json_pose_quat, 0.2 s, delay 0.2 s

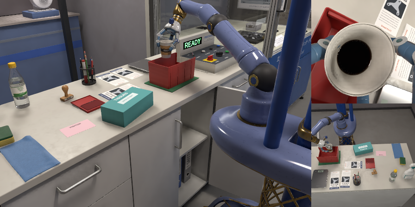R 636 -78 1102, -2 61 -79, 100 -4 -5, 60, tips 0 -42 147, 30 17 146, -32 18 146. Camera -299 966 1476, 62 -64 -45, -72 -69 -2
{"arm": {"position": [0.636, -0.078, 1.102], "rotation": [0.242, -0.686, -0.651, -0.216], "gripper": 0.060, "thumb": [0.000, -0.042, 0.147], "index": [0.030, 0.017, 0.146], "middle": [-0.032, 0.018, 0.146]}}

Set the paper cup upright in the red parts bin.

{"arm": {"position": [0.635, -0.102, 1.046], "rotation": [0.242, -0.687, -0.650, -0.216], "gripper": 0.045, "thumb": [0.000, -0.032, 0.144], "index": [0.029, 0.011, 0.145], "middle": [-0.025, 0.010, 0.144]}}
